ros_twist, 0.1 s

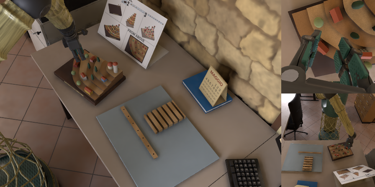R 691 185 116, 13 2 -99, -23 -97 -5, 39. Base. Camera 427 -886 1217, 30 51 -81, 86 -51 0

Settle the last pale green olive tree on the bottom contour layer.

twist: {linear: {x: 0.041, y: 0.023, z: -0.002}, angular: {x: 0.05, y: 0.02, z: -0.66}}
gripper: {position: 0.039}
cmd_vel: {linear: {x: 0.000, y: 0.000}, angular: {z: 0.00}}
